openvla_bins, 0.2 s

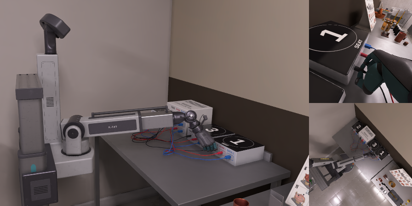R 324 270 1687, 29 82 49, 47 32 -82, 0, tips 17 37 103, 19 59 103, 7 32 71, -8 28 65, -17 31 57. Base. Camera 683, 3 -97 -24

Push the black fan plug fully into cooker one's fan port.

130 128 130 128 128 129 0 128 128 128 128 128 128 128 128 128 128 128 127 128 128 128 128 128 128
